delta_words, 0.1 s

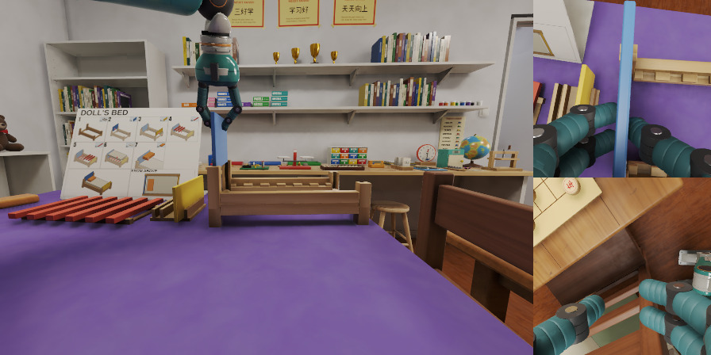R 401 -22 -24, 5 100 7, -56 9 -82, 25, tips 0 -22 145, 12 21 146, -12 21 147. L -110 -48 534, -6 91 41, 100 4 6, 2, tips 0 10 145, 12 -9 146, -12 -9 147. Base. Head 34 9. Camera 949, 0 15 99, 100 0 0

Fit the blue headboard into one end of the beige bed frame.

R right 0 close 1t500500500i500500500m500500500 L left 1 down 6 close 2t500475486i500520489m500520490 B500500500
